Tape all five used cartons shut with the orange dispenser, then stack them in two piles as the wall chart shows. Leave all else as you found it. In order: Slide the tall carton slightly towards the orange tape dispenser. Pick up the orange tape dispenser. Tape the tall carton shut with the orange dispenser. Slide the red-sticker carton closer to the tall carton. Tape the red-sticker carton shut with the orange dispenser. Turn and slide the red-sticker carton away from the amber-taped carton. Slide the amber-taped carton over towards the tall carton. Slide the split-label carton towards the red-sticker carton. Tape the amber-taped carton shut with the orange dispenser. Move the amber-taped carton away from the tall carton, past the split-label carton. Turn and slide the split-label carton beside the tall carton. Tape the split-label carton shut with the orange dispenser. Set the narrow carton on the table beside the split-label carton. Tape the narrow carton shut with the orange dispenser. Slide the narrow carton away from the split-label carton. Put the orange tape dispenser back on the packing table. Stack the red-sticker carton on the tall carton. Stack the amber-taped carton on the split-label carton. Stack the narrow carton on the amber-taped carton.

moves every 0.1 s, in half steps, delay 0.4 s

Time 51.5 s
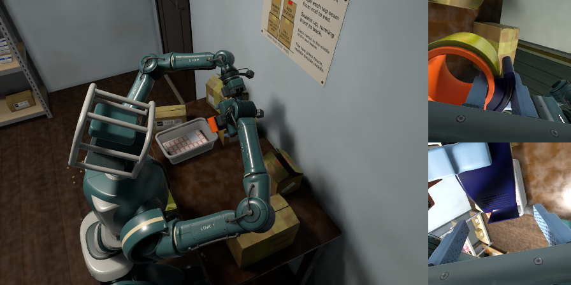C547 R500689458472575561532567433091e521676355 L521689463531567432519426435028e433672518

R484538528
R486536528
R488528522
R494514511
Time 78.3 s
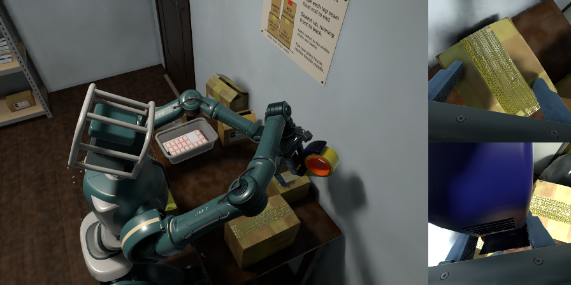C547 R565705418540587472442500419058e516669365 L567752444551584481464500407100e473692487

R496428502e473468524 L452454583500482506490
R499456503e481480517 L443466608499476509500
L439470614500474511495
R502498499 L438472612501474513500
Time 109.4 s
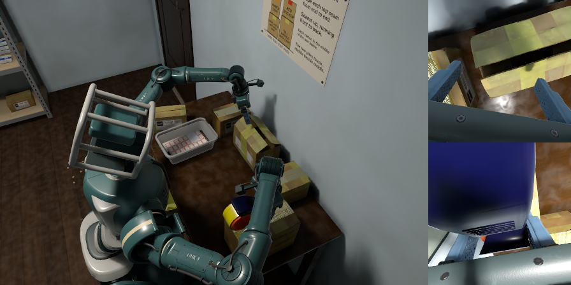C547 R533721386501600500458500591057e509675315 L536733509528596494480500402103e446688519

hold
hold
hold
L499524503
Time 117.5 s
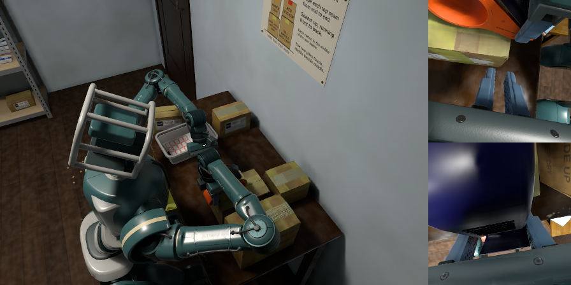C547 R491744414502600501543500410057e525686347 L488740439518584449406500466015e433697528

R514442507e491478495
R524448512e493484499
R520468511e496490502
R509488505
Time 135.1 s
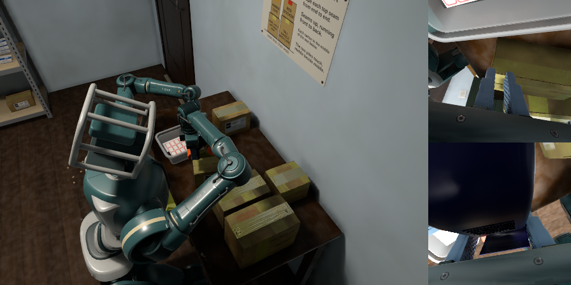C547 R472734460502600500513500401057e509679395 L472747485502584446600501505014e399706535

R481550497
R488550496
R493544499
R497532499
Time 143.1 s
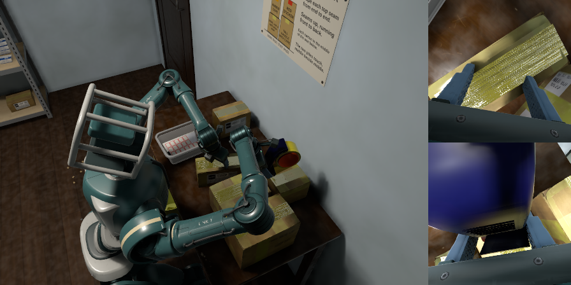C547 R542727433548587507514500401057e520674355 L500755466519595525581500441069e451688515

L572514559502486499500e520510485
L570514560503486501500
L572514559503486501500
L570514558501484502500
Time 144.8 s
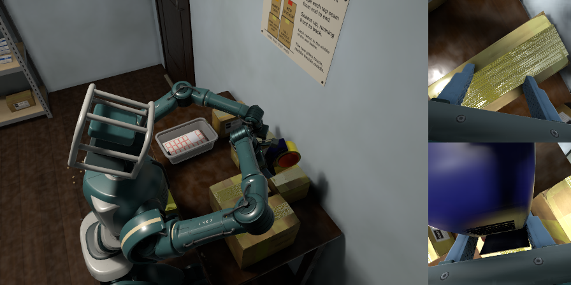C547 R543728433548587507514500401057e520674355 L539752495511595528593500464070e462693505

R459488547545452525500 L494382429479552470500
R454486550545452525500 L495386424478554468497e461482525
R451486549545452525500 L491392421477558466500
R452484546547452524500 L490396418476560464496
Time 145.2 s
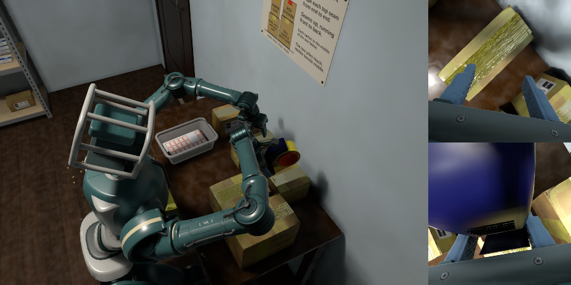C547 R540727436543588518522509403057e521677349 L539730485532594513579481441062e453685512

R451482544547450524500 L487400412476564462500
R454482541544454523500 L487408417476560464500
R472486527528472516500 L490442446484538476500
R491494510511490506500 L498478479492514490500
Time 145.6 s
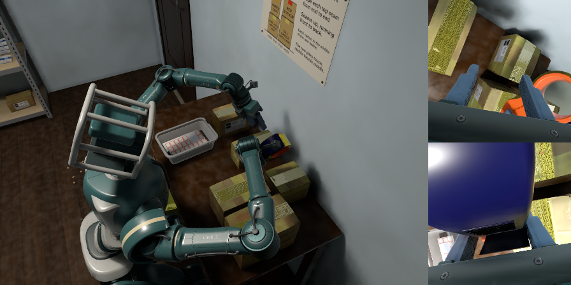C547 R531725445518584552546539420057e524685342 L537708471551585486548459423058e447683515

hold
L501500502500500500500
hold
L501504497
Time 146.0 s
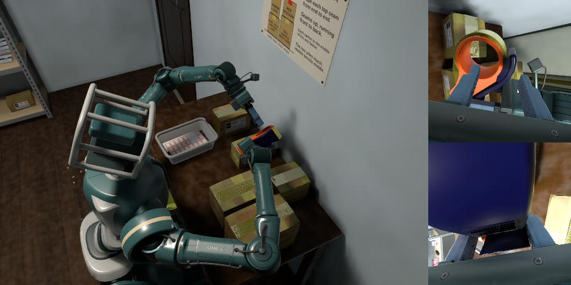C547 R523721453486565575557567452057e527699338 L535690455557567453504440420054e447687518

L515520483
L530536468500502500500
L537542463
L533538469501500497500
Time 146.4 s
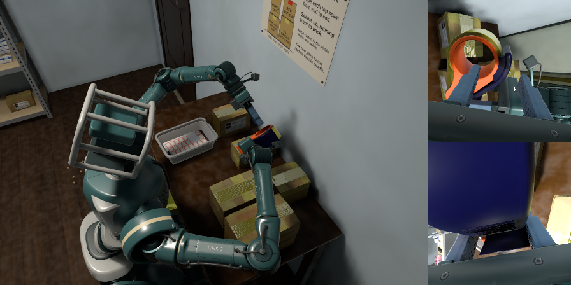C547 R523721453486565575557567452057e527699338 L535690455557567452504440420054e447687518

L530536472
L527534476
L518522486
L507508495
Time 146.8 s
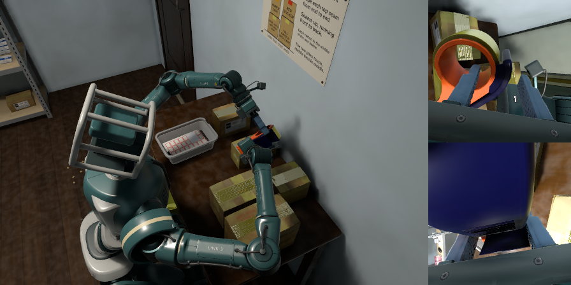C547 R523721453487565575557567452057e527699338 L541698449557567452503440420054e452689514

L500498500500500500500
L500498500500500500460
L500498500500500500460
L500500500500500500460
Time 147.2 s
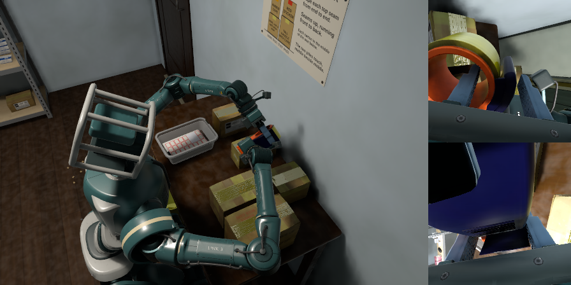C547 R523721453487565575557567452057e527699338 L545703445557567452503440420054e455691512

L500500500500500500460
L500500500500500500465
hold
hold
hold
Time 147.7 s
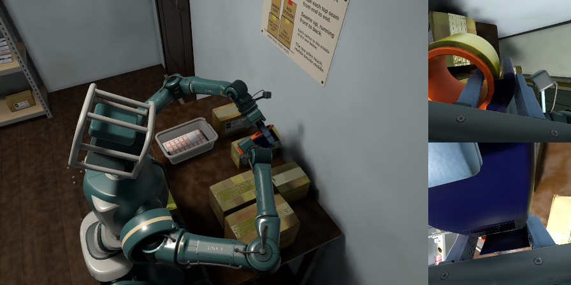C547 R523721453487565575557567452057e527699338 L545702445557567452503440420035e455691512

R500500500500500500532
hold
hold
hold
hold
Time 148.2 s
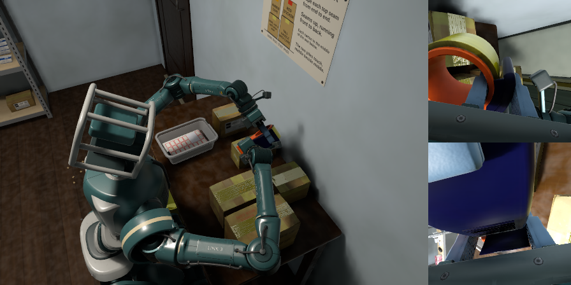C547 R523721453486565575557567452057e527699338 L545702445557566452503440420028e455691512

hold
hold
hold
R504476472e493488477
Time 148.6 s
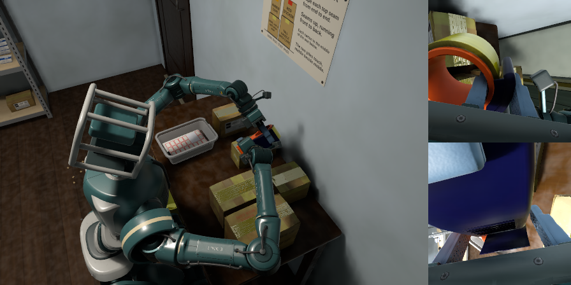C547 R523721453486565575557567453089e527699338 L545703445557567452503440420028e455691512

R510454446e486482456
R519448425
R525462418 L494500500503504501500
R537480407 L463512505518524508500
R542492402 L428524508535546511500
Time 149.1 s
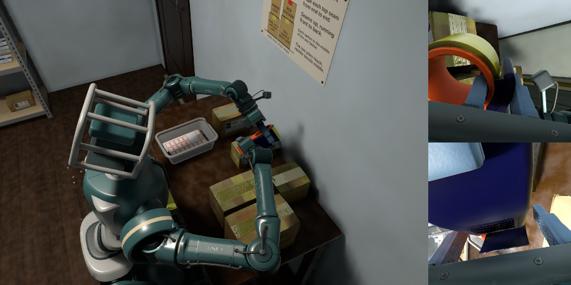C547 R523718449486565575557567452089e525698333 L545703445557567452503440420028e455691512

R529500434 L410532512545558514500
R512502476 L410540513545558514500
R502502499 L415556514543556515500
L424572514538550514500
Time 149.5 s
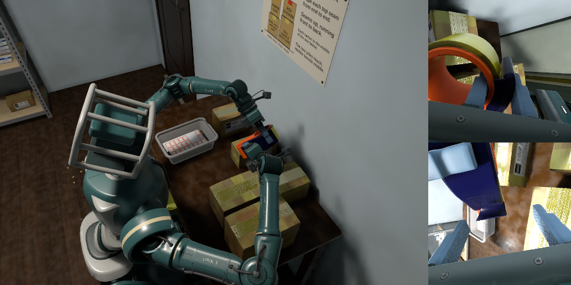C547 R528711434487565575557567452089e522699323 L542704446553570452499444417028e455691512

L432592513535544511500
L440606512531538511500e496522510
L444618512528536510500e498528510
L446620512527536508500e499532509
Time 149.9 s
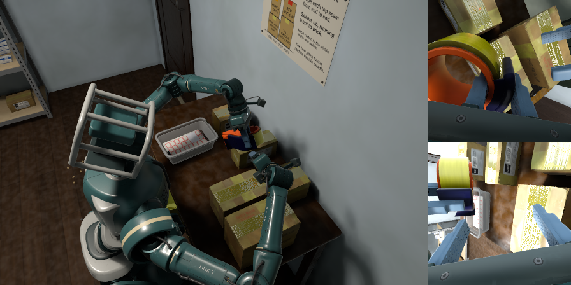C547 R532711425486565575557567453089e519701317 L522714448525589463463473411028e453690514

L448620511527534508500
L449620513527534508500
L453618511525532509500
L457612511523528508500
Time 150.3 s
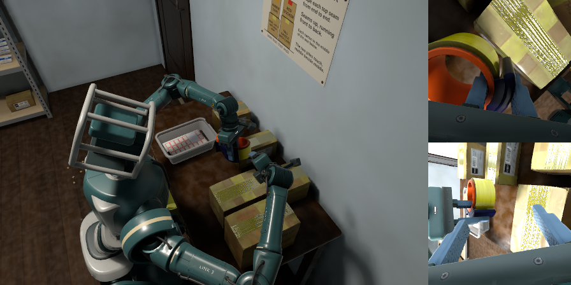C547 R532711425486565575557567452089e519701317 L510737451510597478441488420028e453696516

L473594507515516505500
L488574503505506502500
L497550499500502500500
L500530500
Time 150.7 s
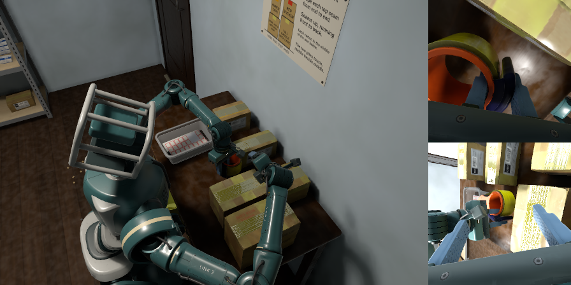C547 R532711425486565575557567452089e519701317 L501759453502600493425497433028e454703516

L500514500
hold
hold
L500504500501500502526
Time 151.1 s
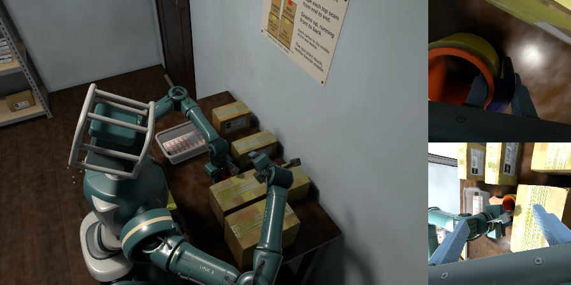C547 R532711426486565575557567452089e519701317 L498776454499600499420499439028e455710515

hold
hold
hold
hold
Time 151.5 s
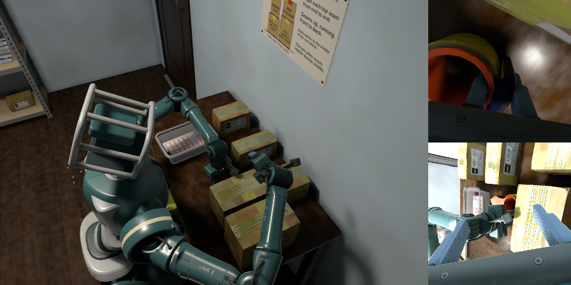C547 R532711425486565575557567452089e519701317 L498777454501600500420500440028e455710515

hold
hold
hold
R513506501496522521497e498488501 L500466500
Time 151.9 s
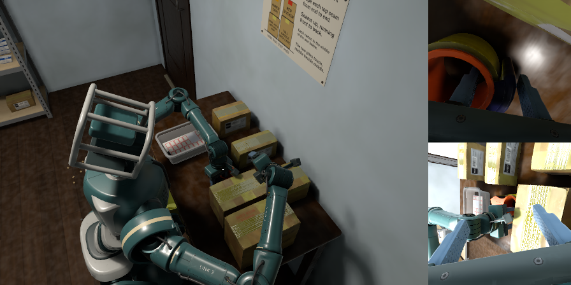C547 R532711425486565575557567452089e519701317 L498778454500600500420500440054e455711515

R529510501491544545495 L502432499498498501500e496458502
R535512501491556556500 L511414500496494500500e494454502
R535514501491556556497 L522416500488490498500e491462504
R535516501493556555500 L548416500477478497500e490478506
R533514501493556557497 L572416501465466495500
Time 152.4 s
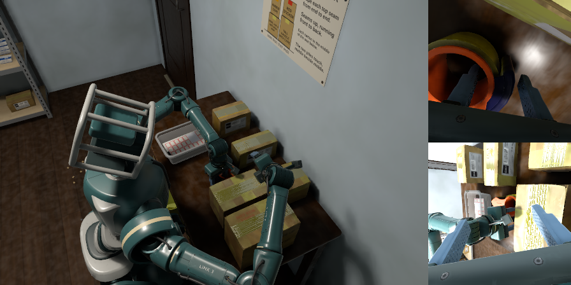C547 R534712426487565575545571446085e519700317 L498773454500600500420500439054e455710515

R536516502495556556500 L585416501460458493500
R536520502496556558497 L587418501460456493500
R535526501498556557500 L589432500460458493500
R535530501498554557497 L591450501458458492503
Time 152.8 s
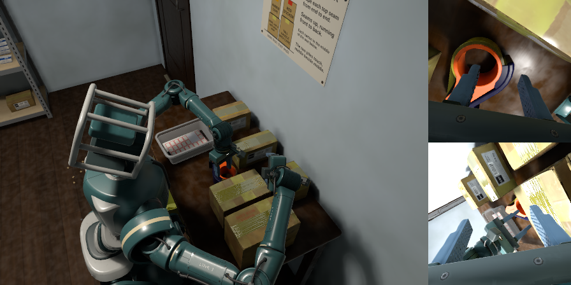C547 R541715426491565575490574434079e519698317 L505755454502599488428494431054e453702516

R533530501500552558500 L595476504455456491500
R533532501500552558497 L597498505455454491500
R533534501501552560500 L599524504455452491500
R533534501501550560497 L602542505453450491500
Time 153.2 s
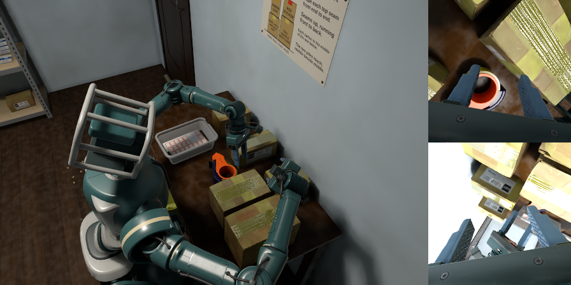C547 R548719426494564577437557447073e519698318 L523739454515591462451474417054e453702516

R533538501500550563500e503502507 L604556506452450490500
R533542501500548563497 L599556509455454491500
R533546501501548565500 L563538506472470494500
R533550501501546565497
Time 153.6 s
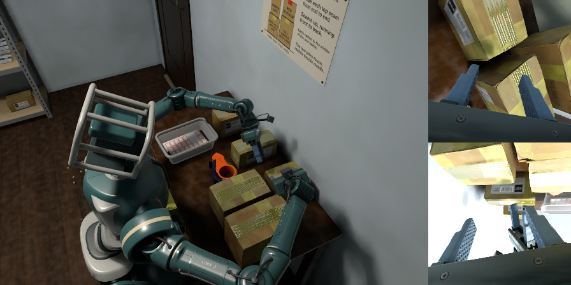C547 R556727427495561579403516482066e520701319 L546741455539571441480444419057e456713515

R532552500501546565500 L501500497499498498500
R533550501500544563497
R533552501499544565500
R529548501498540562500
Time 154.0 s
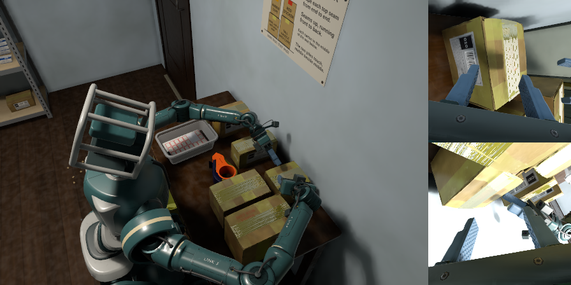C547 R563735427495559581404475512061e521702321 L560749457554556438495428430057e458723511

R518530501499526539500
L500500500
hold
R500500500
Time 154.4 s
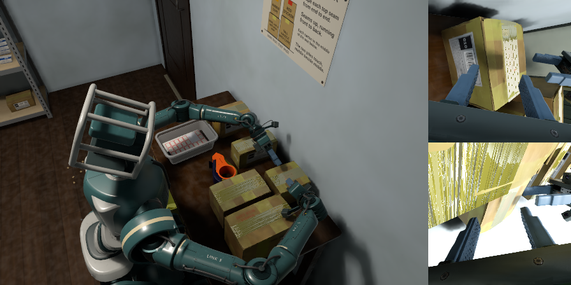C547 R570746427493556582434436538057e524706326 L559749456555556438494428430057e457724512

R500504500 L501504497
R496516510 L503524492
R490528524 L505542487
R490530528 L505540487
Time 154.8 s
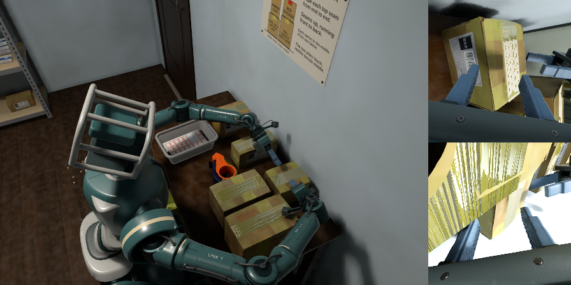C547 R571748428493556583445429543057e524708328 L559749457555556438494429430057e457723512

R491524525 L507522486
R492514518 L506506484
R495506513 L505502485
R495500513 L503500492
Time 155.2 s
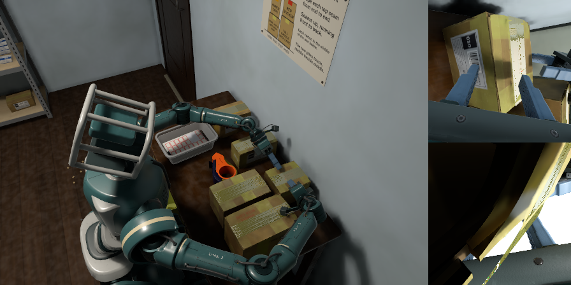C547 R570753431493556583444429543057e525710330 L560755454555556438494428430057e458727510

R493498514e503492507
R493498514
hold
L500500489
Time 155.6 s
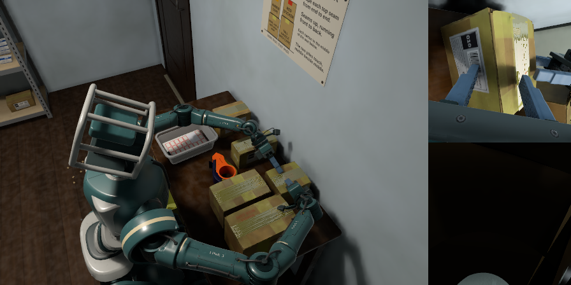C547 R569755434493556583445429543058e526710331 L561756452555556438495429430058e459727508

hold
R494496507 L500496489
R494480507 L500480489
R495456509 L501458491
R495428509 L501428491
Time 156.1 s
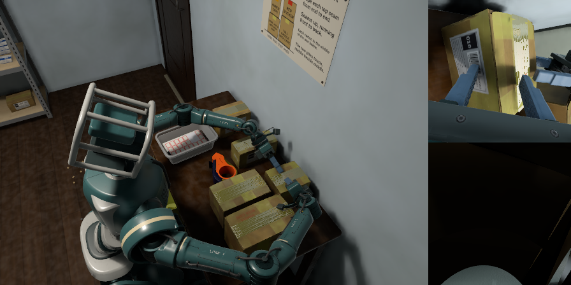C547 R569754435494556582444430544058e526709332 L562756453555557439495429429058e459726508

R495410509 L502408490
R495400509 L502398490
R494396507 L502396488
R494396507e494454507 L500396489
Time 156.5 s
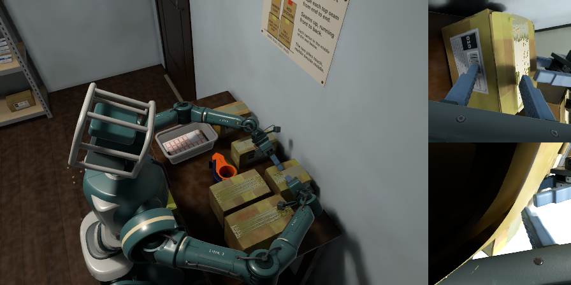C547 R569749435494557582445430544058e526707332 L562751453555557439495429429058e460724509

R494398507e492454508 L499398487
R490406502e491460504 L497406482
R485414491 L491414473
R475434476 L482432456e501460493
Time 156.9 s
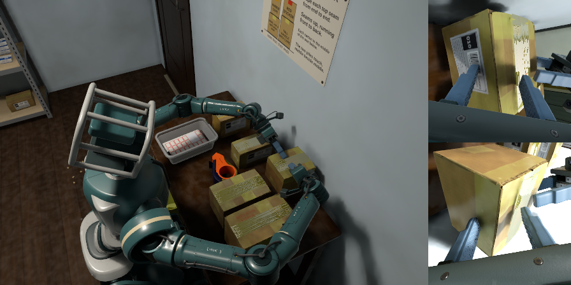C547 R569727434494557582444430544058e524696331 L562728453555557439495429429058e461712509

R466448460 L473448440
R456468440 L461468423
R449480428503496503500 L454480411497500497500
R443490420 L449490402
